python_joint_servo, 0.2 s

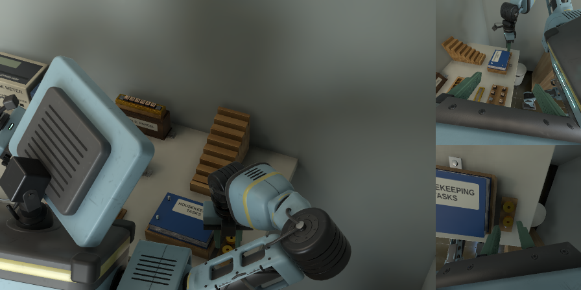R joints 23 124 11 135 -66 65 36, 362 -334 54, -1 0 -100, 20 -98 0, 35. L joints 104 34 -26 129 -72 83 -7, 365 62 255, -2 -84 -54, -98 11 -14, 110. Torso joints 285. Base. Camera -530 -492 1295, 69 14 -71, 20 -98 0
right.servo_j([0.394, 2.170, 0.196, 2.363, -1.159, 1.139, 0.621])
right.gripper.move(0.035)
left.servo_j([1.817, 0.588, -0.462, 2.249, -1.249, 1.454, -0.119])
left.gripper.move(0.110)
torso.move(0.285)
base.move(0.000, 0.000, 0.000)

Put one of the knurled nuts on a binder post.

right.servo_j([0.332, 2.176, 0.188, 2.371, -1.215, 1.085, 0.650])
left.servo_j([1.817, 0.588, -0.462, 2.250, -1.249, 1.454, -0.118])
